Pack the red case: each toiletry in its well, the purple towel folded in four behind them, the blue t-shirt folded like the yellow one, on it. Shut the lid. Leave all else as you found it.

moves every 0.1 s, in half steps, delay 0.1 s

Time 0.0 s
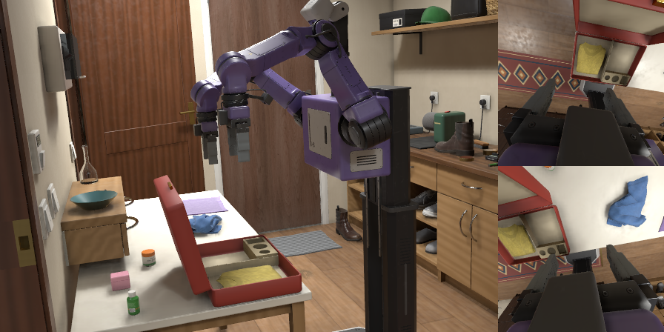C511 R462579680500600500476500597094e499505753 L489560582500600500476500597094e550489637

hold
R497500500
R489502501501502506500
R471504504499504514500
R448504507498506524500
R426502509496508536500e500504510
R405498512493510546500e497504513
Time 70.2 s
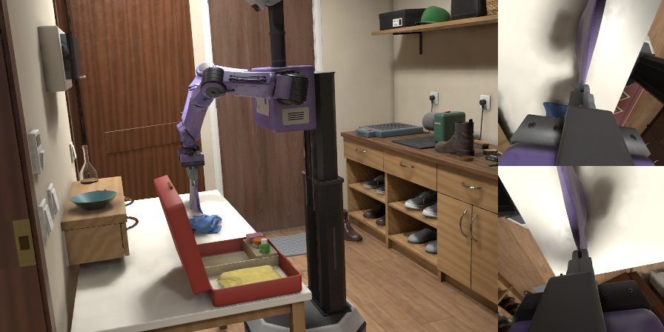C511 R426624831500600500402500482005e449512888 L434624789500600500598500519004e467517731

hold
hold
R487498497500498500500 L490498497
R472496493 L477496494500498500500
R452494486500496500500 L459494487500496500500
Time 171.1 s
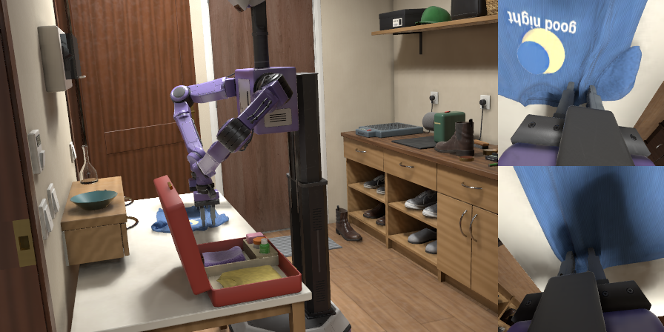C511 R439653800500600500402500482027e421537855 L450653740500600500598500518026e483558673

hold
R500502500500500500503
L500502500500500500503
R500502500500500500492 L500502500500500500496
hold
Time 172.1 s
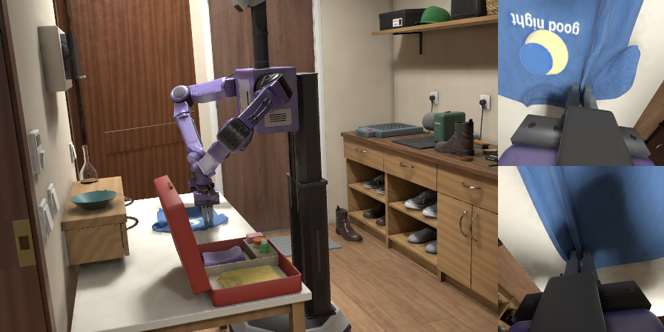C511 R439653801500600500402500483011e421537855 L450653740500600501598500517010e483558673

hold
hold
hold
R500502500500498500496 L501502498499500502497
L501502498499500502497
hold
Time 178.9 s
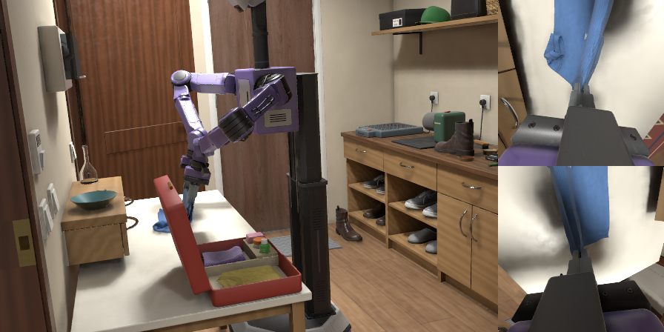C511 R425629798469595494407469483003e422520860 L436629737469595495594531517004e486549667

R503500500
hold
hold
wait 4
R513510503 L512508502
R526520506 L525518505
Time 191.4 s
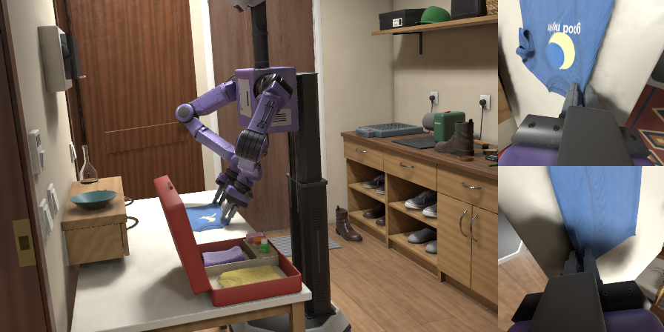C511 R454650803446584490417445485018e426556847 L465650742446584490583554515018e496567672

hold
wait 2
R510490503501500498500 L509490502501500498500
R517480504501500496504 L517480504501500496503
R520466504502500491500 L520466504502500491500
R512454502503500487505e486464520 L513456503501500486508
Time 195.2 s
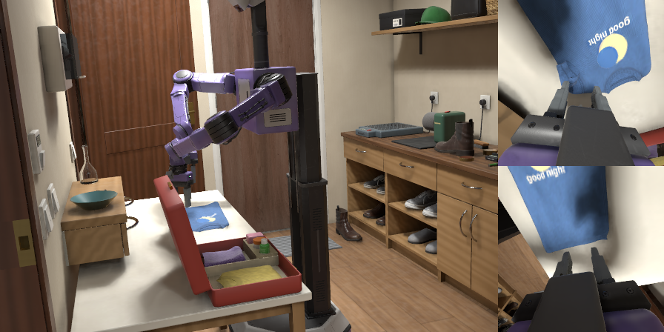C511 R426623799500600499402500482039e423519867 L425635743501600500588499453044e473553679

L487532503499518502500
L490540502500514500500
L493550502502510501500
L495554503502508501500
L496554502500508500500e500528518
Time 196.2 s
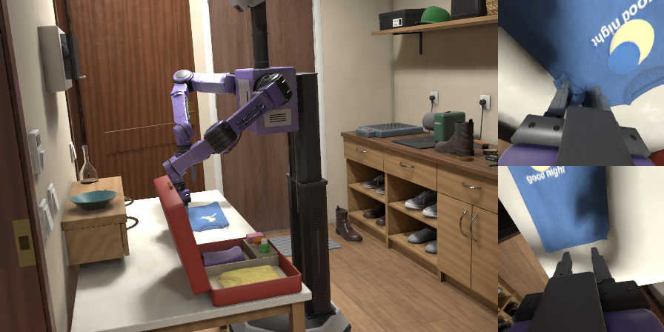C511 R426623798500600499402500482039e423519867 L422651744501600500581499441044e472561686

hold
L500500500499500502493
hold
hold
hold
L500500500500500500493
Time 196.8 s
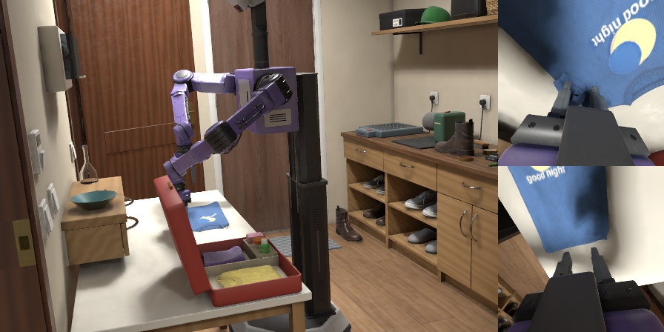C511 R426623798500600499402500482039e423519867 L422651744500600499581500441037e472561686

hold
L500500500500500500493
hold
L502500501500500500495
hold
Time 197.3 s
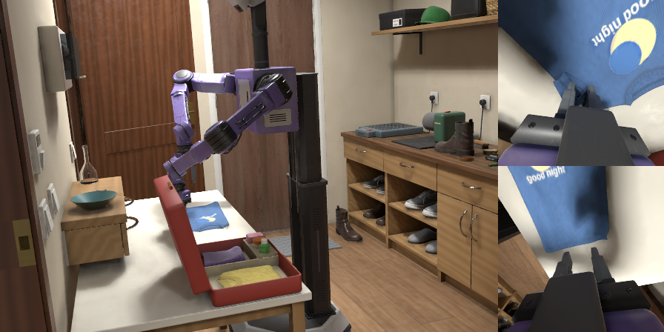C511 R426623798500600499402500482039e423519867 L422651744500600499581500441018e471561686

hold
hold
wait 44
L500500500500500500493
hold
hold
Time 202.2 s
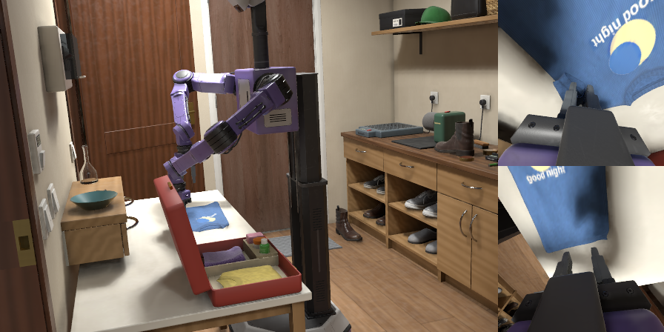C511 R426623798500600499402500482039e423519867 L422651744500600499581500441011e471561686

L500500500500500500497
hold
hold
L500498500500500500497
hold
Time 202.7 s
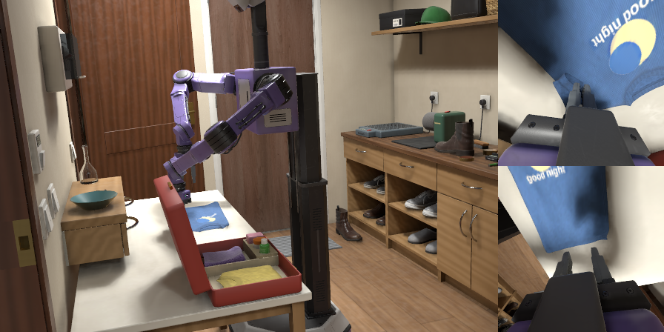C511 R426623798500600499402500482039e423519867 L422651744500600499581500441005e471561686

hold
L500500500
hold
L500500500500500500504
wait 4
L496486499500498500500
L490472497500496500500
L483460496500492500500
L477456494500490500500e495482493
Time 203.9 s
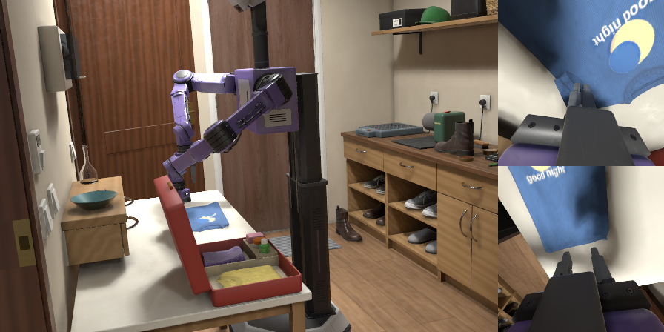C511 R426623798500600499402500482039e423519867 L421648743500600499582500442005e471558685

L469462493501486498500e493488499
L462472490500482500500e491492505
L455482489500476500500e487494513
L450490488500472500500
L449502489500468500500
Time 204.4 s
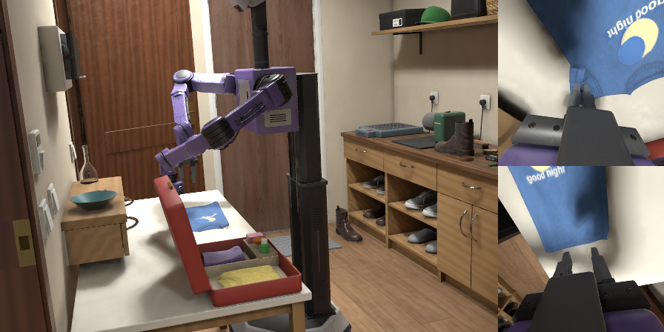C511 R426623798500600499402500482039e423519867 L414641742501600500588499453005e468556686

L449514489500466500500
L454522490500468503500
L462524492500474503500
L478518495499484502504
hold
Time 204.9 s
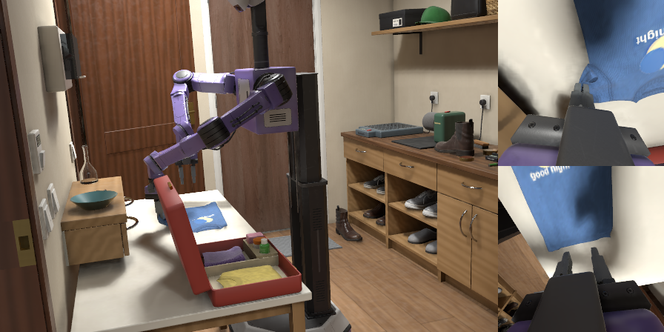C511 R426623798500600499402500482039e423519867 L404645740500600500597500474002e465558692

L498502499500498500500
hold
hold
L500500500
hold
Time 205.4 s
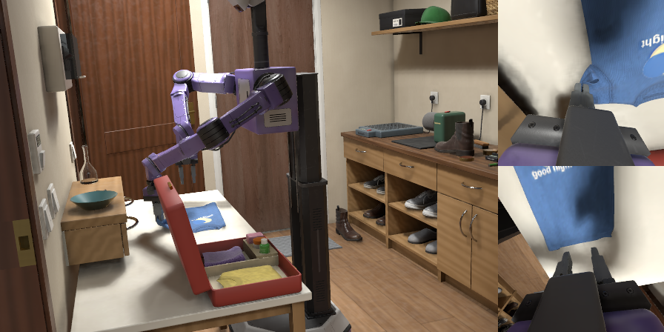C511 R426623798500600499402500482039e423519867 L403645739500600500597500476002e465558693

hold
L500500500500500500510
L498500499500500500504
hold
L497502500500500500507
L497502500500500500512
hold
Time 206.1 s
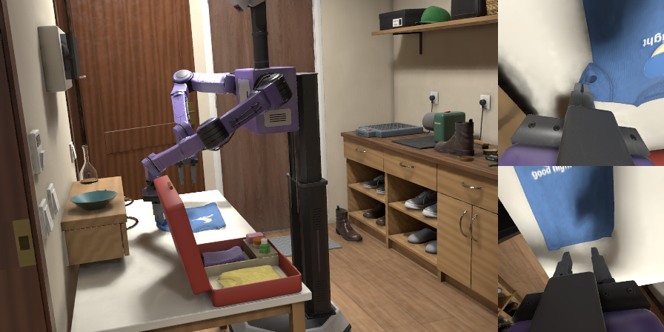C511 R426623798500600499402500482039e423519867 L403646739500600500597500476015e465558693

hold
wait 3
L500500500500500500503
L500498500
L500494500
L500486500500498500500e501498496
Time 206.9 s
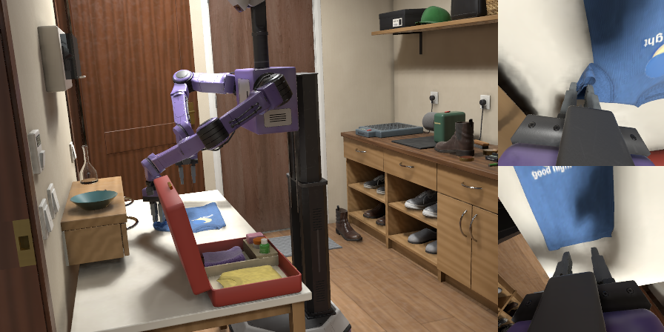C511 R426623798500600499402500482039e423519867 L403646739500600500597500476018e465558693

L501474498500496500500e505494488
L503456500500492500500e504484483
L507446498500488500506e505476475
L514444496500482500500e506472471
L531450494500476500508e512472463
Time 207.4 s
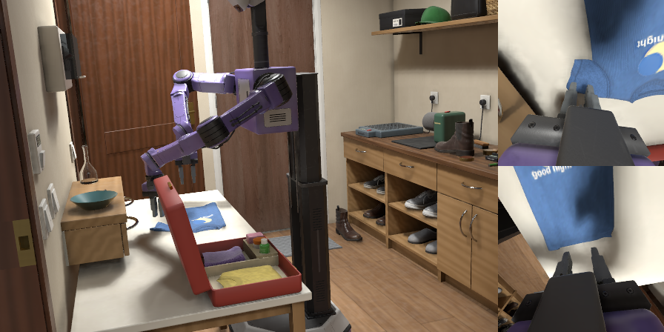C511 R426623798500600499402500482039e423519867 L404638739500600500598500481024e466554689

L554454490500470500500e525474451
L574458488500464500506e537474442
L588462487500460500500e545476439
L587468489501462498503
L574476491500468497500
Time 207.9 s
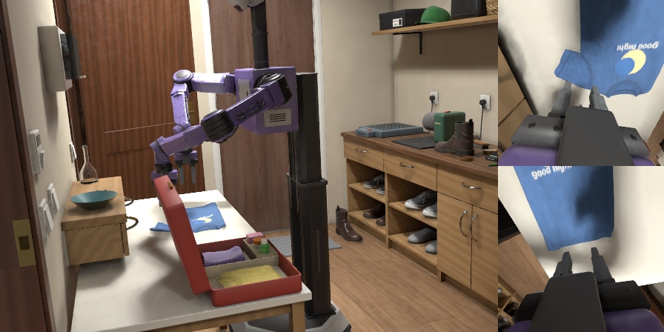C511 R426623798500600499402500482039e423519867 L417628737499600500600501505039e473549677

L551484495500480497500
R500500500
hold
hold
hold
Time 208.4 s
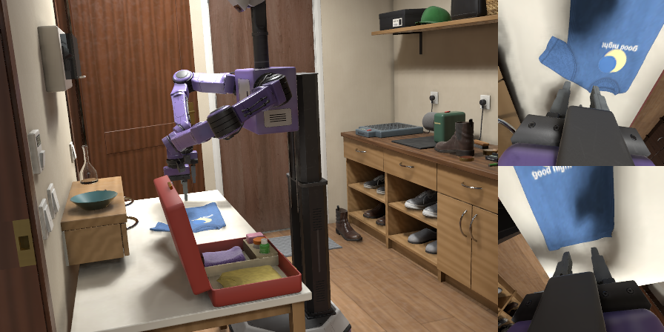C511 R426623798500600499402500482039e423519867 L425626736500600500599500517040e476547674

R493520496 L507516495500498500500
R483542489 L513536490
R471572482502498501500 L522564482e519530495
R463590475 L525580476e524538496
R465594476500498500500 L523584478e520538501
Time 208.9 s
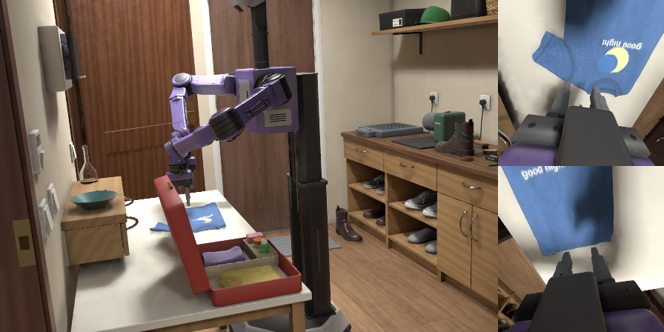C511 R422633796500600500402500482039e421526861 L428635733500600500598500518040e478551673

R472588480 L520578482500498500500e517536504
R483572489 L513566490e509528508
R493558496 L507554498
R498544499 L503544500
R500538500 L502538501
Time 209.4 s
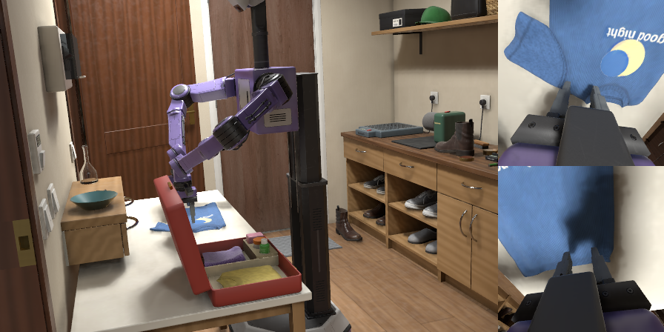C511 R419649793500600500402500481039e421536855 L430649731501600500598499519040e480557675

R500528500 L500528500
R500520500 L500520500
hold
hold
L500502500
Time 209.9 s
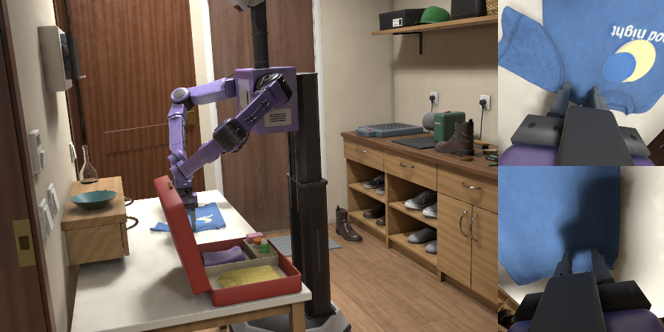C511 R419653793500600500402500481039e421539853 L430653731500600500598500519040e480558676

hold
R500502500
hold
R500502500500500500494 L500502500500500500492
R503502500 L503502500
R504502501500500500495 L504502501500500500497
R506502502 L507502501
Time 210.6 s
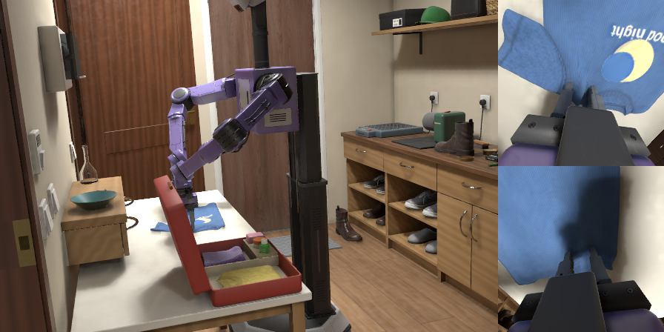C511 R419653793500600500402500481028e421539853 L430653731500600500598500519029e480558676

R506502502500500500495e501504506 L507502501500500500494
R509502502e502508507 L507502501
R509502502501500498495e502508504 L507502501500500500495
R509502502e500500500 L509502502
R506502502500500500495 L509502502500500500495
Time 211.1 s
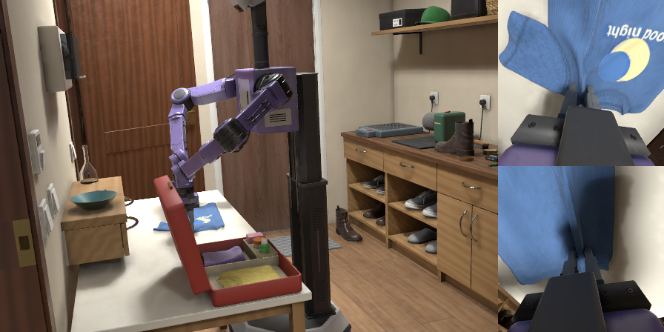C511 R420653794500600500402500481018e421539854 L432653731500600500598500519018e480558675

R507502501 L509502502
R507502501500500500496 L507502501501500498496
R507502501 L506502502
R506502502500500500497 L506502502500500500497
R507502504 L507502501
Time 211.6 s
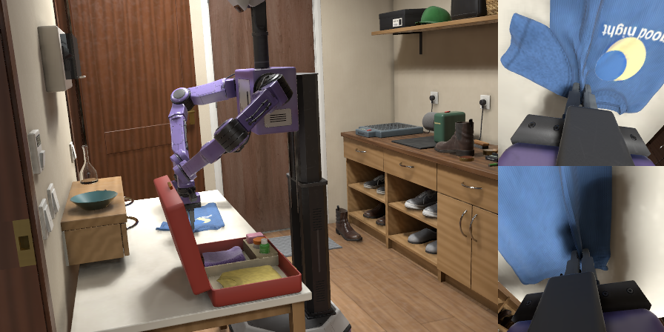C511 R421653794500600500402500481004e421539854 L433653732500600500598500519004e481558675

R509502502500500500497 L507502501500500500497
R509502502 L509502502
R507502501
hold
L503502500
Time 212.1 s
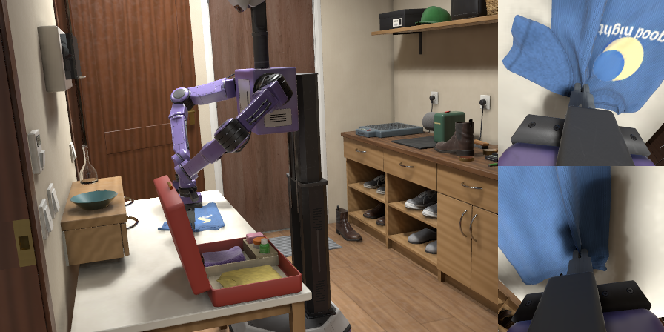C511 R423653794499600500402499481003e421539854 L434653732500600500598500519003e481558675

R502502501
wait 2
R505484504 L506484499e507498495
R507464504 L508466499e510488488
R512448505 L513448500e511478480
R517440504 L517440501e508472481
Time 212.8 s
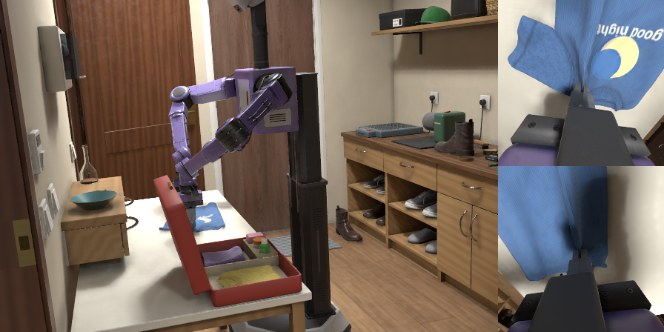C511 R424648794499600500402499481003e421535856 L436648732500600501598500519003e483556673

R523442506 L523440503e512474479
R526444506 L526442506e514476480
R531448507 L531448507
R536448506501500498500e503468518 L535450508e510486490
R545448508502500494500 L544450510501500493500e514478483
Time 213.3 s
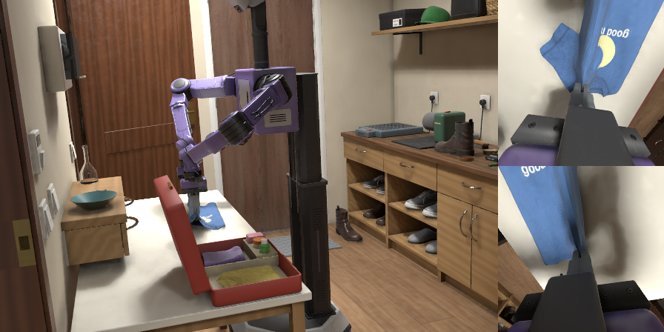C511 R430636796500600500402499481003e421527860 L442636733500600500598500519003e486551668

R549450509503500490500 L549450509502500488500
R548456511503500487500 L549454509503500487500
R541466507503500487500 L542464509503502487500
R526478506 L526478506
R513490503502500494500 L513490503499500494500
